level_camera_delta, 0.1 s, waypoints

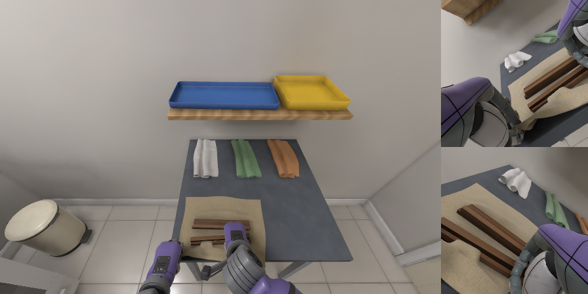R 31 626 177, -1 100 1, 0 -2 100, 0, tips 17 38 107, 20 49 106, 6 44 70, -10 40 62. L -129 606 137, 0 97 26, 0 26 -97, 0, tips 16 -44 122, 21 -57 125, 4 -55 124, -13 -52 122. Base. Head 0 45. Camera 631, 0 70 71, 100 0 0

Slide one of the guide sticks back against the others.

R501507499498500499501t500505498i500499500m500500496r500501496 L500500501499500500500t501492497i500507498m500501499r500499500 B500500500 E500498
